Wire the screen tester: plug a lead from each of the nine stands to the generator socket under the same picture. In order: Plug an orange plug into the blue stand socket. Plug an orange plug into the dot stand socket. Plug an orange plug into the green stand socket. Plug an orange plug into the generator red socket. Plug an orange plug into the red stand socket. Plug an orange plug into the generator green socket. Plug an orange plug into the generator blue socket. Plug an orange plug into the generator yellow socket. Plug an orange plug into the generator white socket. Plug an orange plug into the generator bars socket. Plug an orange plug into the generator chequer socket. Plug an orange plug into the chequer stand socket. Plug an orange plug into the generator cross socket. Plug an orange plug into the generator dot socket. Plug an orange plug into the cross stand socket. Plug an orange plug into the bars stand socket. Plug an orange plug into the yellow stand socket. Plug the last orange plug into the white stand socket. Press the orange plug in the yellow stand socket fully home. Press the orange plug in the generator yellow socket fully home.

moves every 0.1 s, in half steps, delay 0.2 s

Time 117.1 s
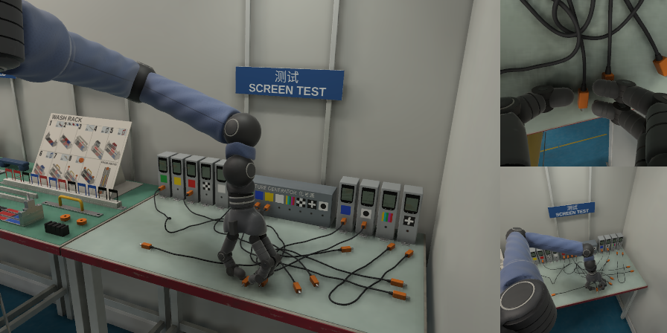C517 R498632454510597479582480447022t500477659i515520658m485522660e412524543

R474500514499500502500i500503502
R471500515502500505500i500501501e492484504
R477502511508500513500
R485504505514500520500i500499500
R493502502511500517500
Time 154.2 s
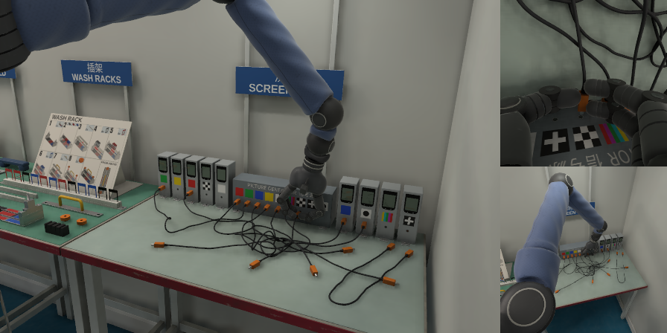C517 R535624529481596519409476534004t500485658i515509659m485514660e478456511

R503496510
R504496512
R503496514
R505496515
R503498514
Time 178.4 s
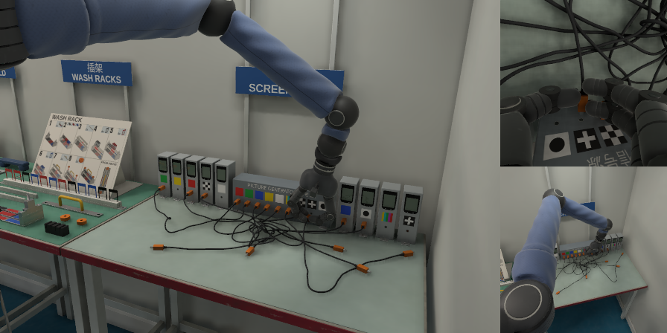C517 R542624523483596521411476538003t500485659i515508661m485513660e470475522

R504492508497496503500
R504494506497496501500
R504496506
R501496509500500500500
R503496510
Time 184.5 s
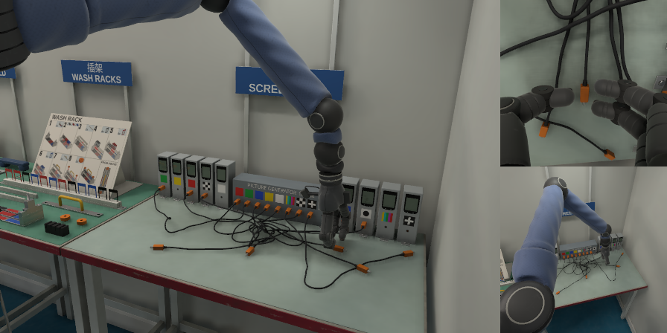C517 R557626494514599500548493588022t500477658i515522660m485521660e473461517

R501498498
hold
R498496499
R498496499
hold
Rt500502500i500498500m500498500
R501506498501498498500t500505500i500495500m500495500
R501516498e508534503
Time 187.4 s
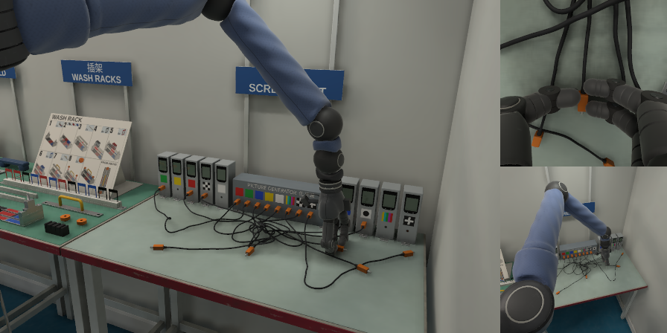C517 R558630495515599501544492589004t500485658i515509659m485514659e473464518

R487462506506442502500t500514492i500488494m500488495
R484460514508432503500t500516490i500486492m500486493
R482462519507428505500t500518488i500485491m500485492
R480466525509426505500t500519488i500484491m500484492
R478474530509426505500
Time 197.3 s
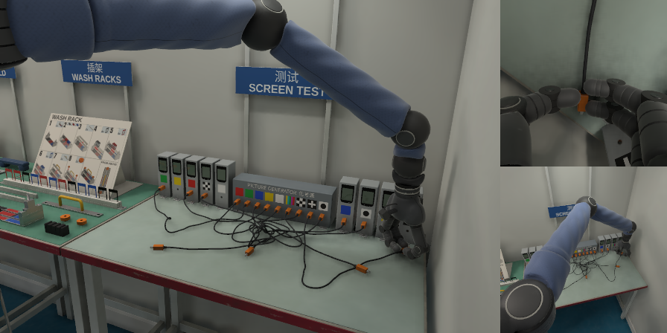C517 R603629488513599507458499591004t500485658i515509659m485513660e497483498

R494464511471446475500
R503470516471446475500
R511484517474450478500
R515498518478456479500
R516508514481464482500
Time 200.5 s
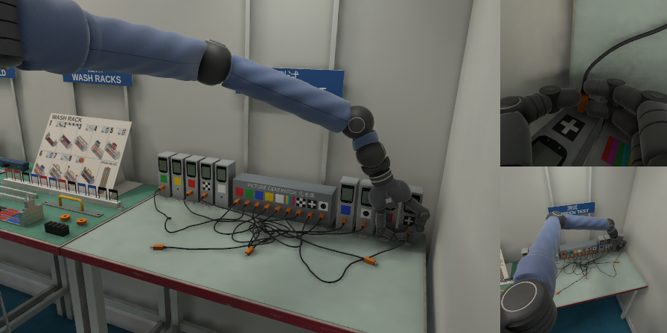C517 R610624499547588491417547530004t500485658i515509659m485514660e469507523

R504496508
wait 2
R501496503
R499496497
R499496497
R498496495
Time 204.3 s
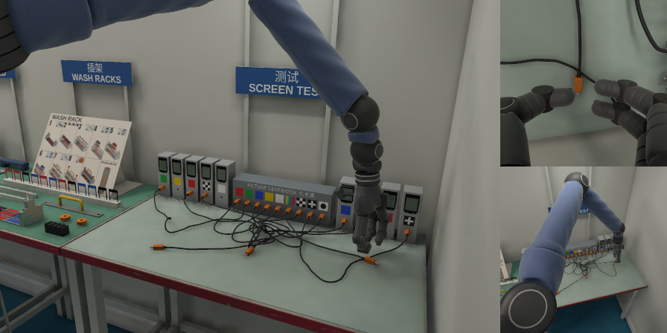C517 R576624480513599498560493579022t500477658i515522660m485521660e493453495

R495508496500500500500
hold
hold
hold
R501508496t500505500i500495500m500495500
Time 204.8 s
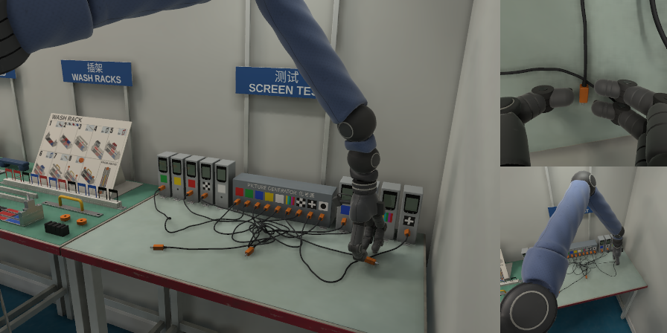C517 R575627479513599499561493579022t500477658i515522660m485521660e496452491

R503520497
R503522497499500497500i500495500
R501518498t500503500i500495500m500495500
R498510499t500503500i500495500m500495500
R496504499t500503500i500495500m500500501
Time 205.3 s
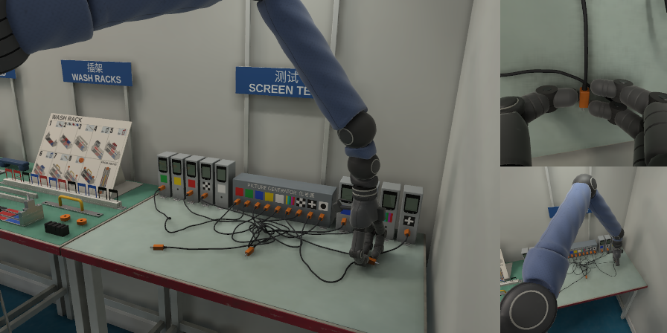C517 R577632479514599498561493579012t500482658i515516660m485516660e498456491

Rt500498500i500495500m500502500
Ri500495500
hold
Ri500496500
R497500497i500496501
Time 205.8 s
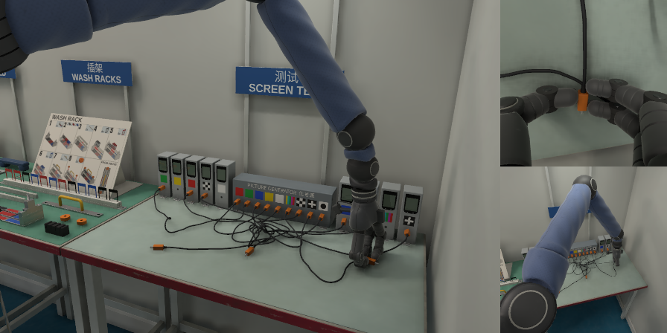C517 R577632479514599498561493579010t500481658i515511659m485517660e498457491

Ri500496501
Ri500496500
Ri500495500
hold
hold
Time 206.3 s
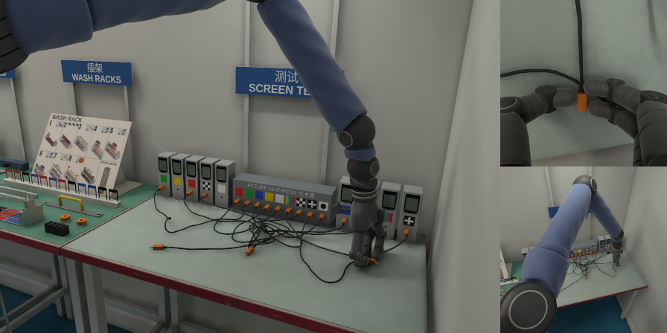C517 R577632479514599498561493579010t500480658i515509660m485517660e498457490

R500492494t500504499i500498499m500498499e511506487
R508486490500502500500t500512495i500492496m500492496e518498475
R518486485500506500500t500518490i500487491m500486493e528496459
R524492481500506500500t500515491i500488492m500488494e535502449
R521500484500504500500t500513493i500489494m500489496e533512455
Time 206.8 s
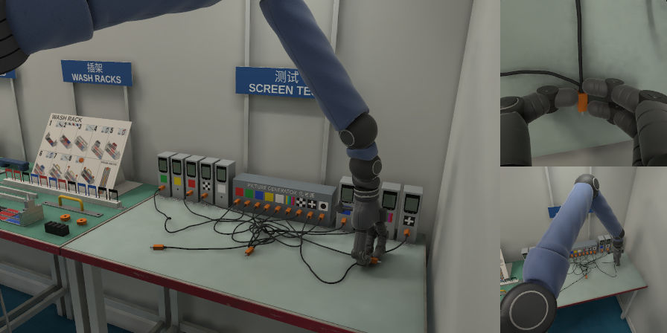C517 R579631478514599498562493578005t500484658i515507660m485515659e501455486

R512506491e527518465
R503504497i500488494e516514480
R499500497t500514492m500489495
Rt500515491i500487492m500488494
Ri500488493
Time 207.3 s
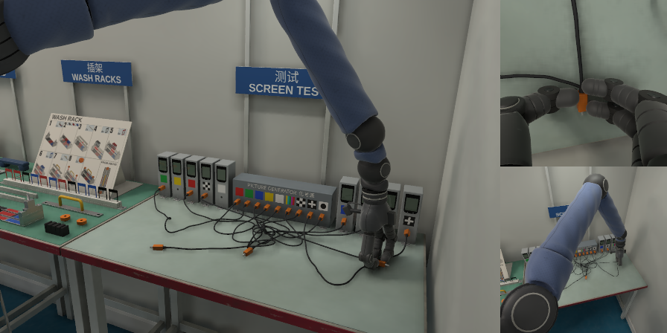C517 R582632476514599498564493577005t500484658i515507660m485514659e505454479

hold
Rt500510494i500494495m500493496
Rt500501498i500506498m500501499
Rt500494500i500514500m500507501
Rt500493500i500514500m500507501
Rt500492502i500511501m500506501
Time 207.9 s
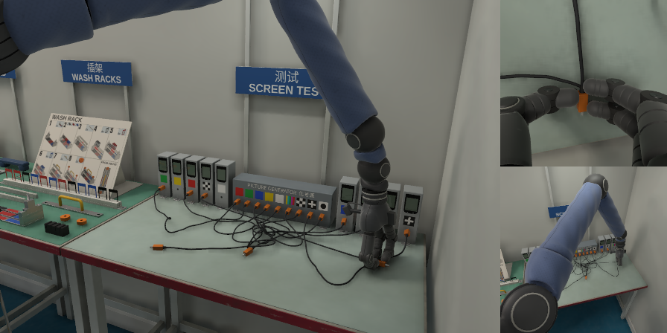C517 R582632476514599497564493577010t500482658i515512659m485517659e505455479

Rt500497501m500503501
Ri500501500m500501500
hold
Ri500499500
Rt500501500
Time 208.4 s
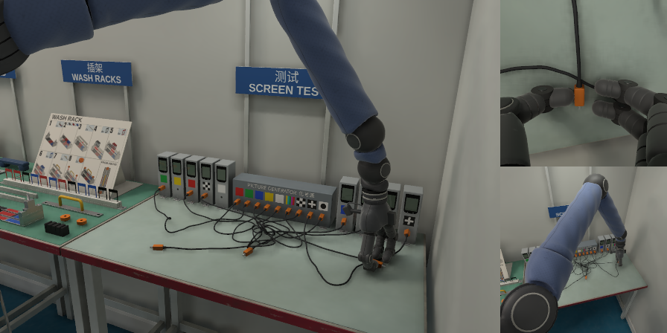C517 R582632476514599497564493577023t500476659i515522660m485522660e505454479

hold
hold
R497490497500496500500
R493484495501492498500t500500499
R495486496
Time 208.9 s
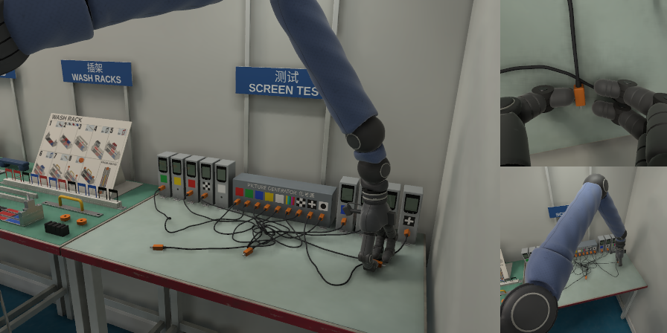C517 R582632476514599498563493578022t500477659i515522660m485522660e505454479

R498492495500498500500
R499496497
hold
Rt500500501
hold
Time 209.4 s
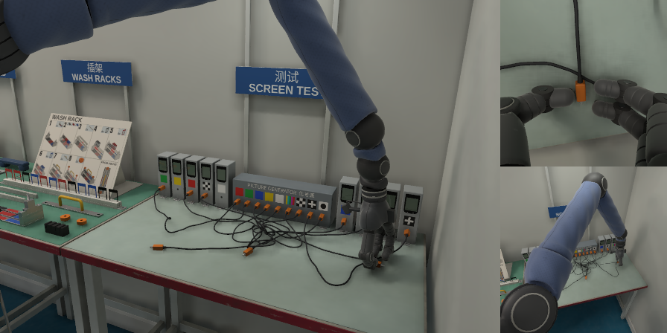C517 R582630475514599498561493579022t500477658i515522660m485522660e504453480

hold
R498496499
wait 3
R496482499500496500500
R494470498500492500500
R487466502500488500500
R481474500500488500500
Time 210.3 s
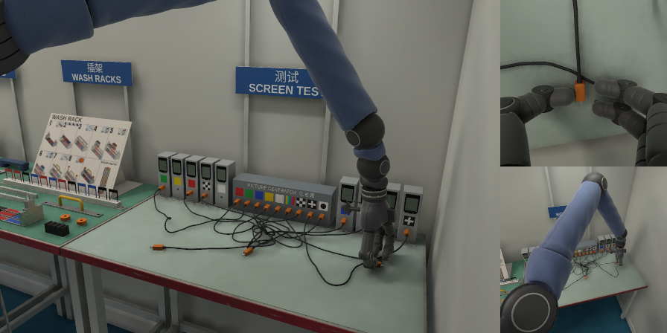C517 R582628476514599498559493580022t500477659i515522660m485522660e503451481

R485494501500490500500
R492510499
R499510497
R499502497
hold
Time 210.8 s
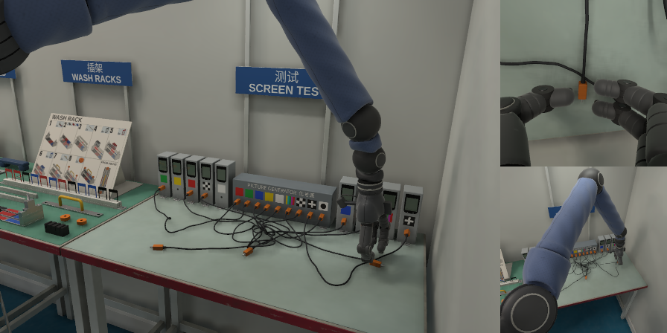C517 R579626476514599499553493585022t500477659i515522660m485522660e501450482

hold
hold
hold
R498508499503500499500t500505500i500495500m500495500
R498518499504500499500
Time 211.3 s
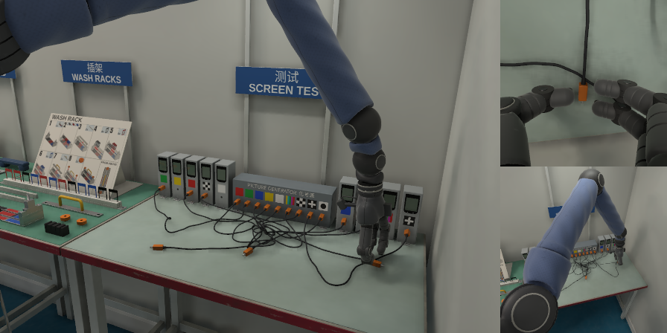C517 R579627476514599499553493585022t500477659i515522660m485522660e501450483

R499520497505500498500i500495500m500495500
R498516495t500503500i500495500m500495500
R497508497503500499500t500503500i500495500m500495500
R498502499t500503500i500495500m500495500
Rt500499499i500495500m500501500
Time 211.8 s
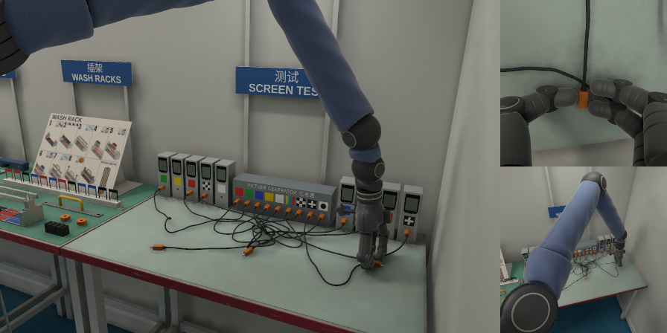C517 R579632476515599502553490584011t500482659i515515660m485516660e504453481

Ri500495500m500501500
Ri500495500
Rt500507496i500496497m500494497
Rt500515492i500491494m500488494
Rt500519489i500487491m500483491
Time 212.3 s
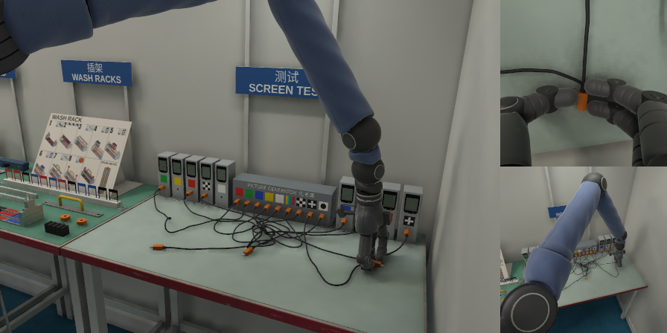C517 R579632476516599503553489584008t500482658i515510660m485515660e504453480

Rt500518489i500486492
Rt500518489
Rt500519488i500486492
Rm500484492
Ri500485492
hold
R498496499
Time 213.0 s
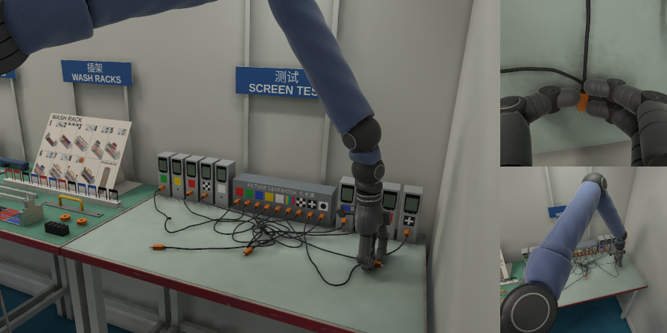C517 R579632476515599503553490584004t500485658i515509659m485513660e504453480

R498484499
R498472499500494500500
R499466502498478499500
R502464501498462499500
R504464506496446499500
R509460510496436499500
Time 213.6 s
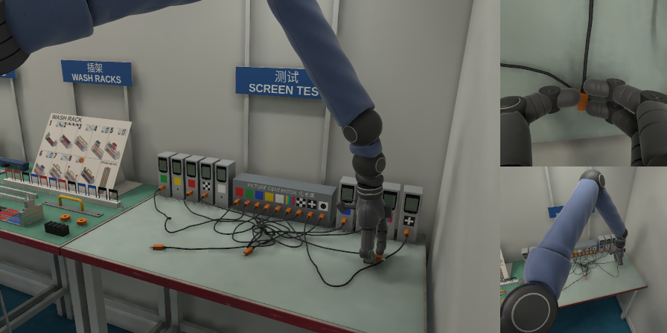C517 R579626477515599504539490592004t500485658i515509660m485513660e501450483

R513462517496432499500
R518464519496432499500
R520472526496432501500
R521478529496430501500
R523488532496430499500
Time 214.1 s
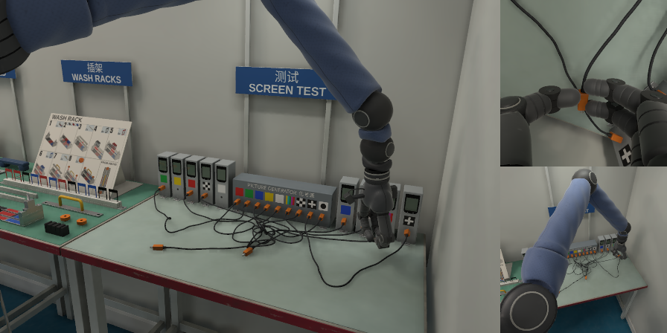C517 R583617482513599509478494597004t500485658i515509660m485513660e496451491

R522494533496430499500
R522500533496432499500
R520506533498434499500
R517510530498440499500
R515510524498446499500
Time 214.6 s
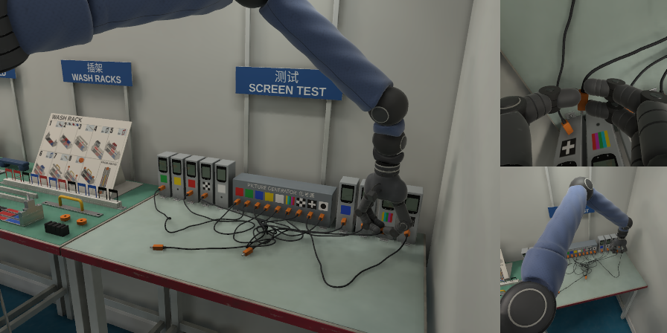C517 R589617492507599511423498564004t500485658i515509660m485513660e496462495

R515514524498460499500
R515516524498476499500
R511516523500490500500
R507514517
R504508508
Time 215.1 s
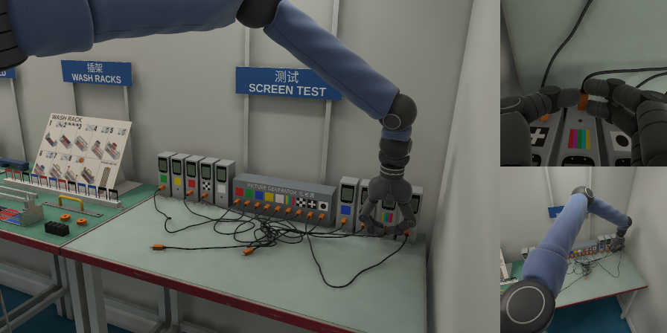C517 R593622500504599510407499537004t500485659i515509660m485513660e498472495

hold
hold
hold
R501496504498498499500
R505496510497496501500
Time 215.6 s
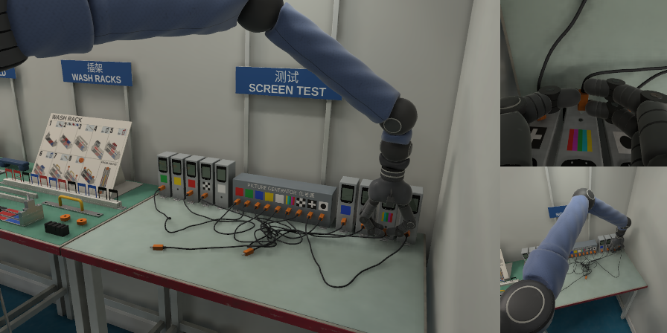C517 R594623501504599511407499537004t500485659i515509660m485513660e499473494

R506496513
R505496508497498501500
R503496510
R503496510
R503496510
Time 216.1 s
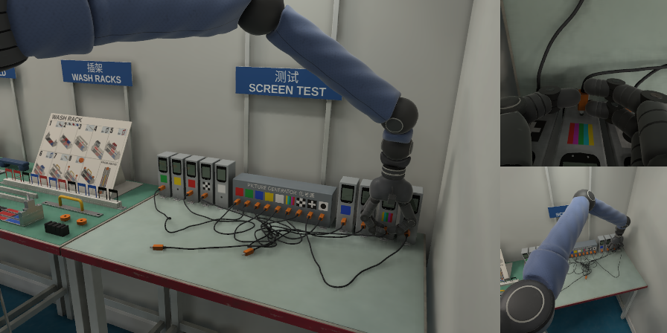C517 R595623504503600508406499535004t500485658i515509660m485513660e499475494

R503496510
R504496512
R503496514
R503496514
R504496512
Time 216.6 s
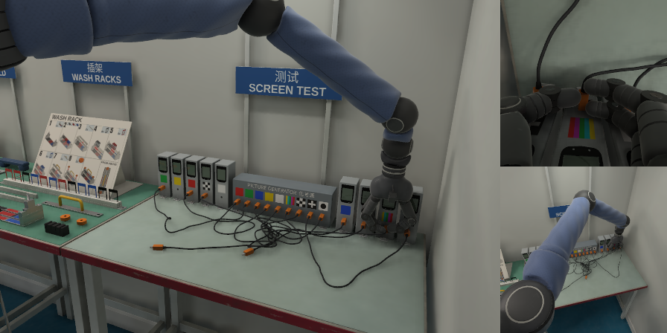C517 R596623506502600508406499535004t500485658i515509660m485514660e500476493

hold
hold
Rt500519487i500484490m500482491
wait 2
R501496504
R498496499
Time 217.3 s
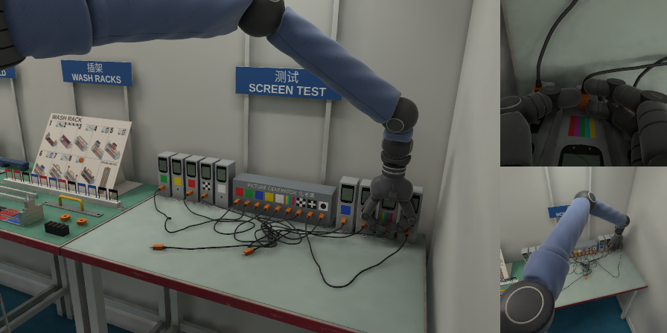C517 R596623507503600509406499535004t500485659i515510660m485514660e500476493

R497496497
R497496497
hold
hold
Rt500517489i500486492m500485492
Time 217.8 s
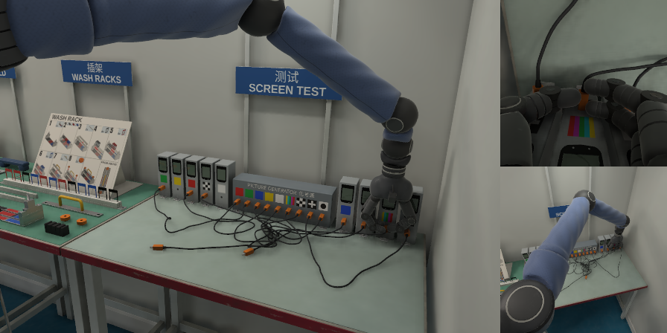C517 R596623506503600509406499535004t500485659i515509660m485513660e500475494

Rt500508495i500496496m500494496
Rt500496500i500508499m500504499
Rt500492501i500512500m500508500
Rt500490501i500512500m500508500
R497496497t500494500i500507501m500507501
Rt500498499m500503500
Rm500499500
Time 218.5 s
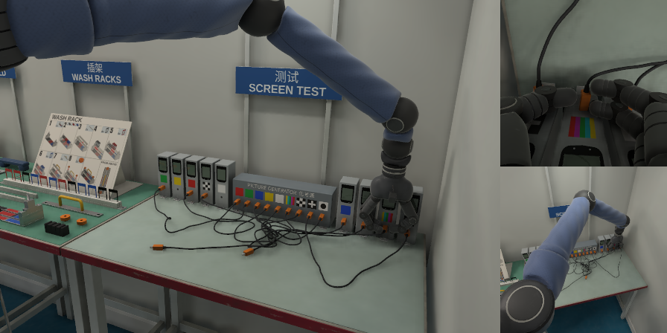C517 R596623506503600509406499535021t500477659i515521660m485521660e500475493

R491488495m500499500
R483476489t500501500m500499500
R460466486500494500500
R435460481500480500500
R412462479499468502500
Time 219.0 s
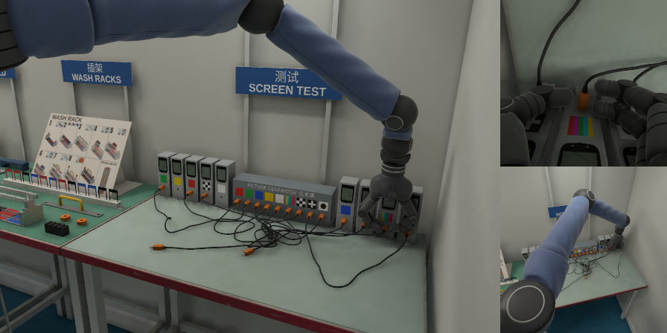C517 R594620505503600509406500534023t500477658i515522660m485522660e496471497

R394468481499458504500
R385474482499452504500
R380480484499450504500
R380484486499450504500
R380488486498450506500
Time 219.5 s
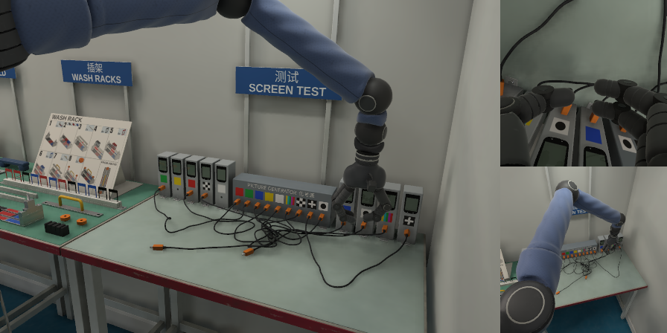C517 R568612500499600509400499500022t500477658i515522660m485522660e477463514

R378490486498450506500
R377492487498450506500
R376496489498450506500
R376498489501450504500
R376500489501450504500
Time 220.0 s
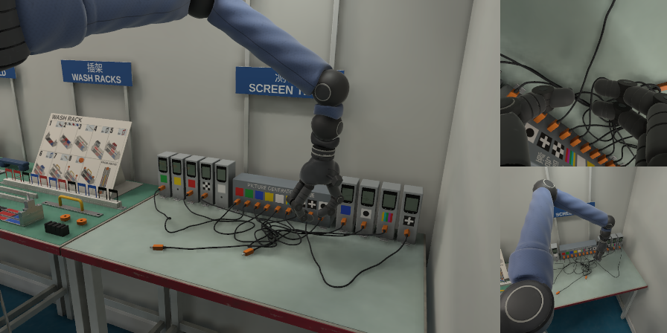C517 R535610497494600506411497455022t500477658i515522660m485522660e455464530

R378502490498450506500
R378502490498450506500
R377504492499450504500
R377506492499450504500e405518534
R377508492499450504500e408518526
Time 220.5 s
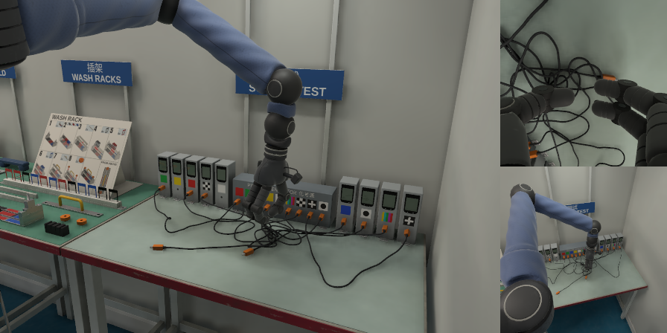C517 R503610494490599502441495420022t500477658i515522660m485522660e429468541

R378510490498450506500
R380512491499450504500
R381514493499454504500
R379518493499460504500
R386522493499472504500e397518508
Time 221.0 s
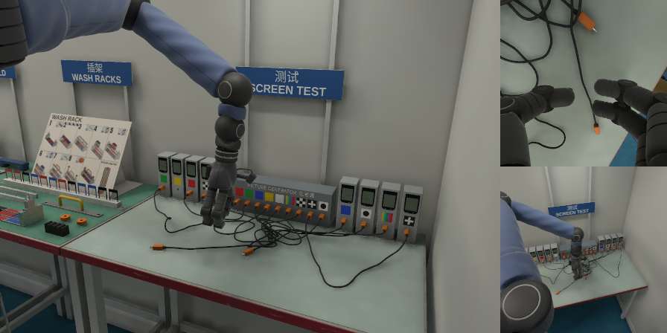C517 R470614492488599496484494401022t500477658i515522660m485522660e399473548

R396524494499488502500
R411528493
R430532494
R452532498
R471528498
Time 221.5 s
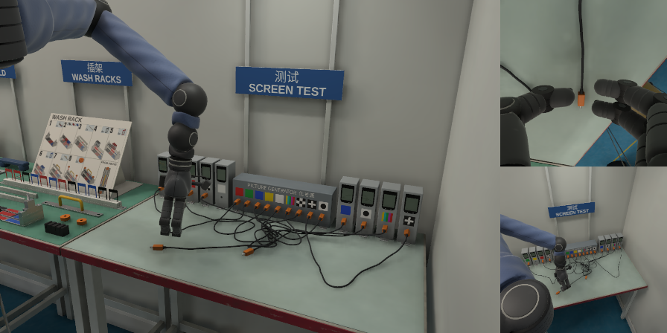C517 R442621490488599493501493400022t500477658i515522660m485522660e376479548

R486520497
R495508496
hold
hold
R498496499
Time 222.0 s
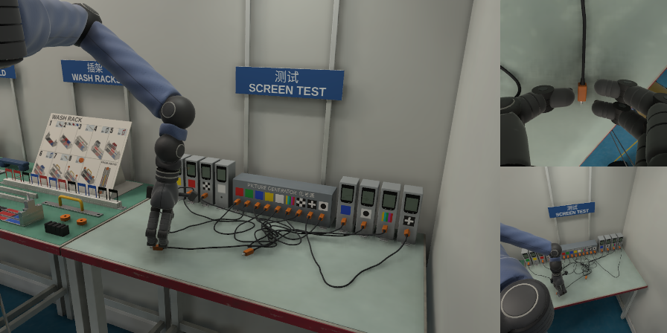C517 R437627490488599493501493400022t500477658i515522660m485522660e372484548

R498504499t500504500i500495500m500495500
R494514498
R494522498t500504500i500495500m500495500
R496522499502498501500t500503500i500495500m500495500
R499516497t500503500i500495500m500495500
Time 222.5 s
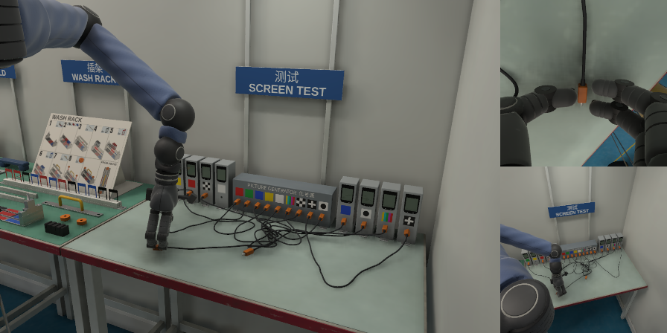C517 R436630490488599493501493400014t500481658i515518660m485517660e372486548

R499508497501500498500t500503500i500495500m500495500
Rt500499500i500495500m500501500
Rt500498500i500495500m500501500
Ri500495500
Rt500507496i500496497m500494497
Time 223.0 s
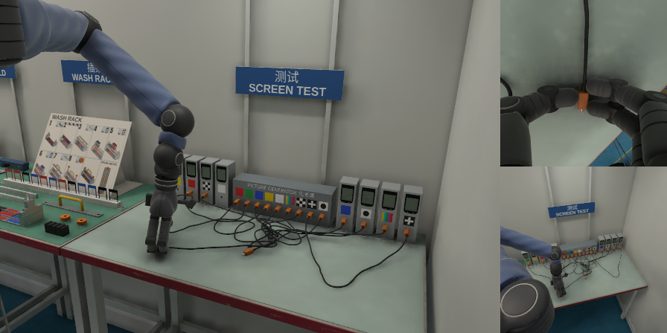C517 R436632490488599493501493400009t500482658i515511660m485515660e372489548

R498500499t500515492i500491495m500488494
Rt500520488i500486491m500484491
Rt500518489
Rt500518489m500484492
hold
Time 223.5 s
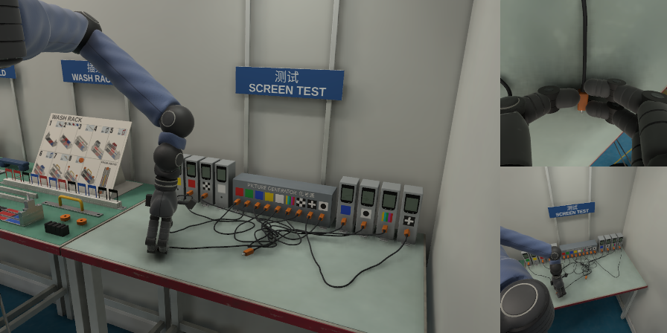C517 R436633490488599493501493400005t500484658i515509659m485514659e372489548

hold
R498482499
R497464501500502500500e504462499
R495442509500512500500e503440497
R491428520500528500500
R484420539501548498500
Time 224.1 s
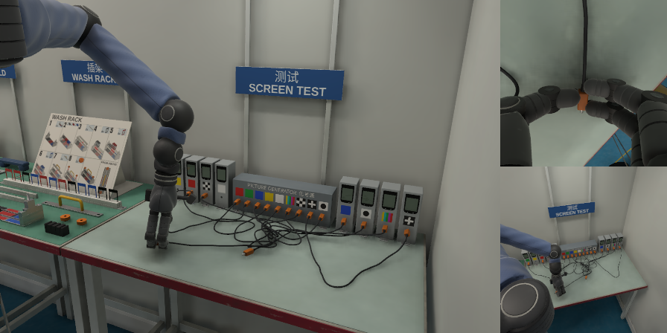C517 R436626492488599494497493400005t500484658i515509659m485513659e372481548

R477422558501566496500
R473434575501574496500
R473450586503574499500
R474464589503572499500e449450477
R476478589501570498500e444460478
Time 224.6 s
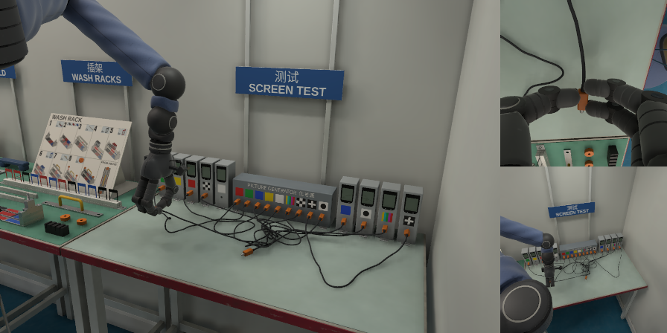C517 R430608509489599502442495418005t500484658i515509659m485513659e359459543

R477488592501568496500e458458476
R477496592503568497500e463470480
R482504591503568497500e460492486
R486512591503568497500e459506489
R488518591503570497500e470512494
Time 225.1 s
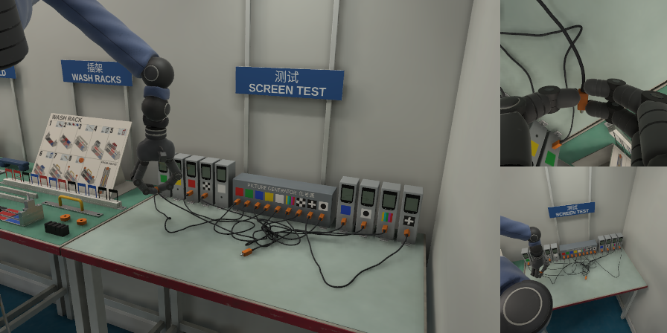C517 R425606534495599509405497470005t500484658i515509659m485513659e347450537

R493526591503572497500e475520497
R498534589503566497500e488526504
R504540584501552496500e500536511
R507542575501536496500e514538516
R511540559503518499500e521542518
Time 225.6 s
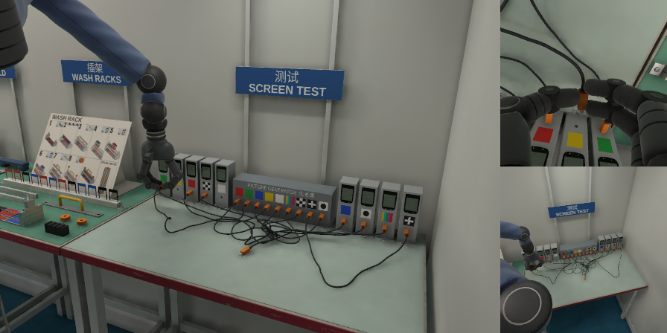C517 R424614559503599510404500529005t500484658i515509659m485513659e342455536

R513534547e525538518
R510528531e524532515
R506516519
R502506505
hold
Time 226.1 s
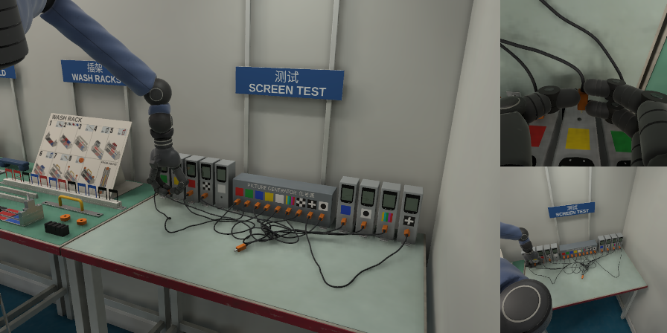C517 R427623572504599511407500536005t500484658i515509659m485513659e347462540

R499496497
hold
R500496500
R504498506498502499500
R507498509496502501500
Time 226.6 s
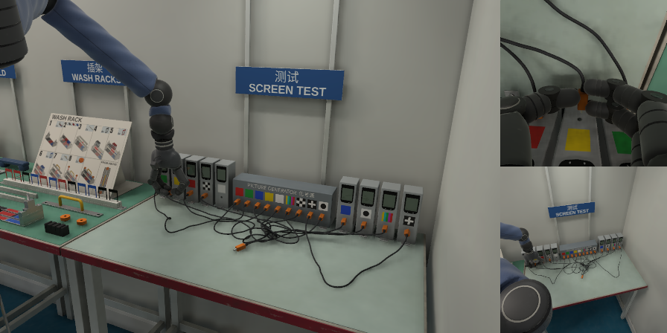C517 R427624572504599511407500536005t500484658i515509659m485513659e347463540

R507498511
R505496510497502501500
R503496510
R503496510
R503496510
